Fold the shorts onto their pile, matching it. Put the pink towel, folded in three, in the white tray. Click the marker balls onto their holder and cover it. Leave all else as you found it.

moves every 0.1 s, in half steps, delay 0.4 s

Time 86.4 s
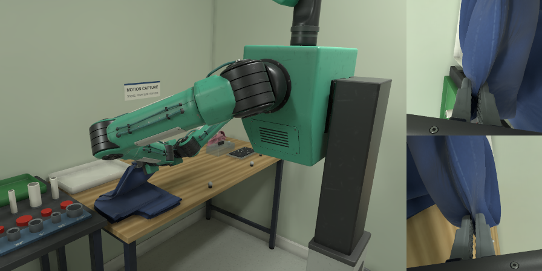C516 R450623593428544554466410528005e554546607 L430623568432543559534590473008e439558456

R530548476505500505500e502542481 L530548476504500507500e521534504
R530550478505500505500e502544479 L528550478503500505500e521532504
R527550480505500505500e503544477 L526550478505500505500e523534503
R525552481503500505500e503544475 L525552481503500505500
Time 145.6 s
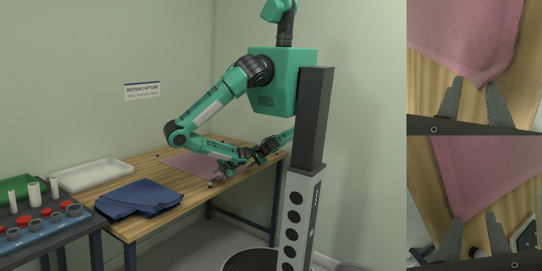C516 R567662685446570547450429549029e670600714 L523662639451571552550571451030e475585570

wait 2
R508488490498500498506 L513488491497500496506
R515474485495498495512 L519476484495498495511
R515466485492498489500 L519468484492498491500
R507468494489498484500 L510468490487496486503
R489470508486498480500 L493470506482496481500
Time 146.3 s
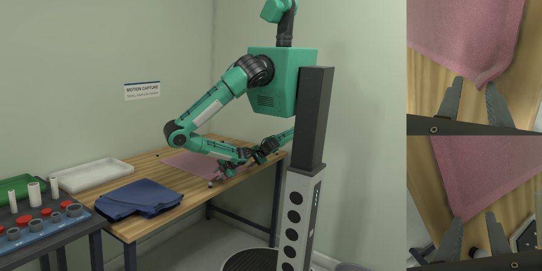C516 R567662685446570547450429549029e670600714 L523662639451571552550571451030e475585570

R476474521482498479505 L479474518480496480503
R462478534481498477500 L468478531480496480500e463454520
R455482542481498475503 L462480536479498478500e462448524
R451484542479498476500 L457484539479498478500e464448524
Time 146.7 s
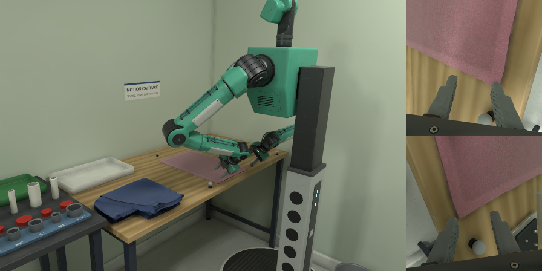C516 R570656683451577542444436553041e671599715 L526656636456577546556564447044e473584568

R453490542479500478500 L457490539479496478503e468452525
R455496542481500477500 L459496537479496478500
R455504540481500477500 L459504537479498478500
R455514540481500477500 L457514539480498480500
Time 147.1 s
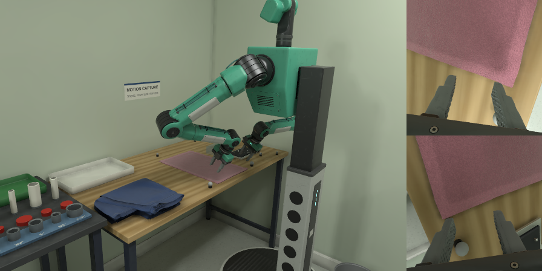C516 R562652690465589530434454559049e662599722 L520652642468589532566546440047e466574571

R455522540483500477500 L457520539482498479500
R457526537483500479500 L460524537483500479500
R462526534486500482500 L464526532484500483500
R473522526489500488500 L472522524487498488500
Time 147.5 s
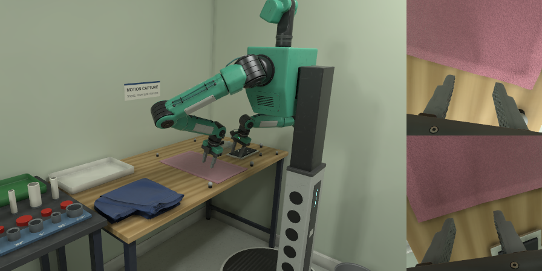C516 R552651699480597516427475564049e649600728 L510651650482597517573525436050e461565577

R481514518492500491500 L481514516492498491500
R493506507 L491506508
R498500500
hold
